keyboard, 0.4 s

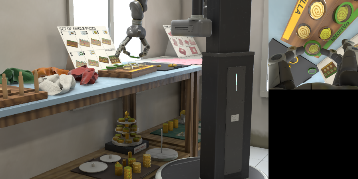R -1 180 2209, -9 100 -1, -99 -9 -11, 48, tips 0 -39 162, 30 100 174, 0 33 160, -30 100 174. Base. Camera 277, 0 17 99, 100 1 0

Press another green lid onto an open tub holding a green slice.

> a44 f9 s41 x15
